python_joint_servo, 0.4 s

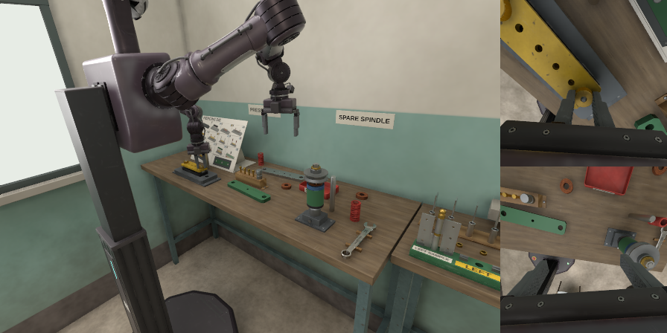R joints 136 54 -132 115 -77 22 -51, 436 -274 318, 0 0 -100, 26 -97 0, 110. L joints 77 55 -106 109 -67 -15 7, 395 232 80, 0 0 -100, 70 -71 0, 25. Torso joints 871. Base. Camera -293 -857 561, 64 67 -37, 70 -71 -8
right.servo_j([2.373, 0.935, -2.298, 2.003, -1.346, 0.385, -0.887])
right.gripper.move(0.110)
left.servo_j([1.348, 0.958, -1.845, 1.904, -1.167, -0.267, 0.117])
left.gripper.move(0.025)
torso.move(0.871)
base.move(0.000, 0.000, 0.000)

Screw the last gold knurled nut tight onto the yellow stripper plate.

right.servo_j([2.374, 0.934, -2.297, 2.004, -1.347, 0.386, -0.886])
left.servo_j([1.412, 0.954, -1.931, 1.916, -1.122, -0.254, -0.770])
left.gripper.move(0.015)
